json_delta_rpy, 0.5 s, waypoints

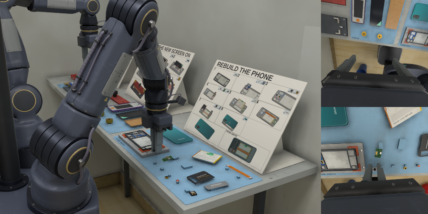R 395 -72 45, 0 0 -100, 0 -100 0, 13. L 355 345 241, 0 0 -100, 0 -100 0, 110. Base. Camera -147 -949 515, 51 80 -31, 85 -53 0

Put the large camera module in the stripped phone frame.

{"right": {"position": {"x": 7.9, "y": 132.4, "z": 7.5}, "rotation": {"roll": 0.1, "pitch": 0.0, "yaw": -2.3}, "grip": 0.08}, "left": {"position": {"x": 0.0, "y": 0.5, "z": -0.2}}, "base": {"forward": 0.1, "left": 0.2, "turn_left": 0.0}}
